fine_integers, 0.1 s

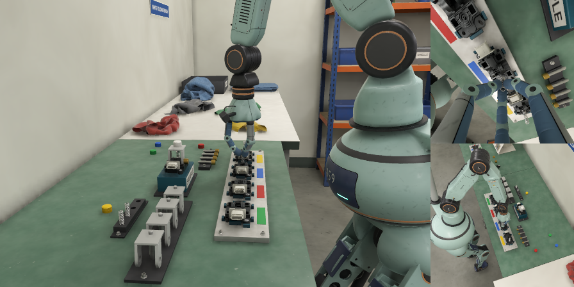R 252 -188 65, -1 -2 -100, 27 -96 2, 4, tips 0 -9 146, 10 5 146, -9 5 146. Base. Camera 471 773 364, -14 -95 -27, -99 15 -2
25220,-18788,6481,30952,4273,-142,400,0,-893,14581,950,528,14591,-895,490,14626,0,0,0

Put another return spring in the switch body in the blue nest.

25121,-18795,6181,30916,4263,-147,0,0,62,14084,-430,-105,13791,429,-259,13812,-4,-17,0
